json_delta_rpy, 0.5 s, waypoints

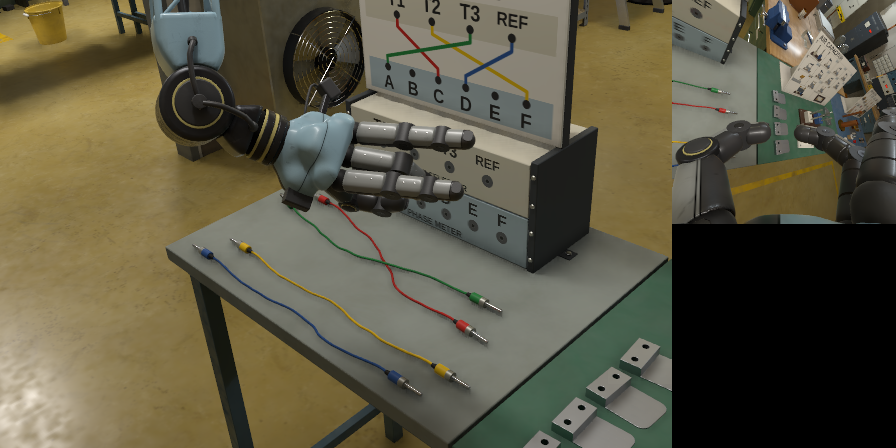R 664 -349 282, 74 -42 -53, 0 -78 62, 28, tips 0 -28 158, 30 123 159, 0 23 160, -30 123 159. Camera 190 -979 735, 43 74 -52, 83 -55 -10

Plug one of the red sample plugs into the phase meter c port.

{"arm": {"position": {"x": 48.3, "y": 117.1, "z": -17.3}, "rotation": {"roll": -12.7, "pitch": 21.0, "yaw": 32.0}, "grip": 0.15, "thumb": {"thumb_x": 0.0, "thumb_y": 3.8, "thumb_z": -0.4}, "index": {"index_x": 0.0, "index_y": 2.0, "index_z": -2.0}, "middle": {"middle_x": 0.0, "middle_y": -0.6, "middle_z": 0.0}, "ring": {"ring_x": 0.0, "ring_y": 2.0, "ring_z": -2.0}}}
